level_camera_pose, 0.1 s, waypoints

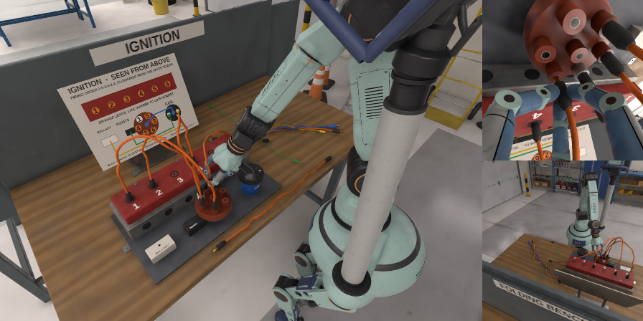R -90 643 579, -50 87 -3, -78 -47 -41, 11, tips 0 -13 145, 11 8 147, -14 4 148. Base. Camera 1621, 0 69 72, 100 -1 0
R478661395450587497422453459011t500500500i500500500m500500500 B500500500

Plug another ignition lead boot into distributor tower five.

R478662395450586496422453459001t500512494i479487486m524490486 B500501500
